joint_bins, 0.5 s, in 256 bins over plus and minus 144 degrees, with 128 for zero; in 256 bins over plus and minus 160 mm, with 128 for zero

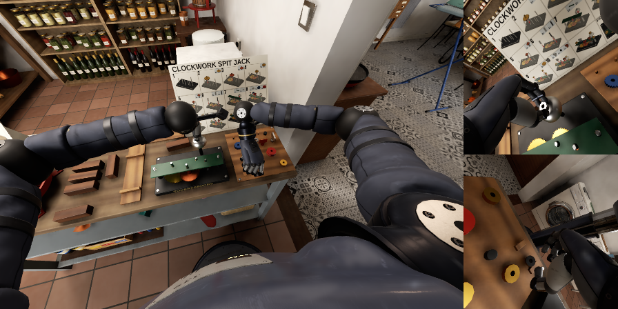R joints 69 39 -87 93 107 -102 -147, 401 -172 856, -7 27 -96, -96 -29 -1, 19, tips 17 23 107, 17 70 108, 6 44 75, -10 40 66, -21 39 60. L joints 80 20 -89 105 42 -85 84, 537 -10 954, 2 0 -100, -100 6 -2, 9, tips 15 -35 124, 24 -59 125, 7 -58 126, -11 -43 56, -22 -42 51. Torso joints 701. Base. Camera 120 -21 1402, 55 -16 -82, -28 -96 0

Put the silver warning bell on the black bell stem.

128 128 128 128 128 128 128 49 128 128 128 128 128 128 128 128 128 128 128 128 128 128 128 127 128 128 127 127 129 128 0 128 128 128 128 128 128 128 128 128 128 128 128 128 128 128 128 128 128 128
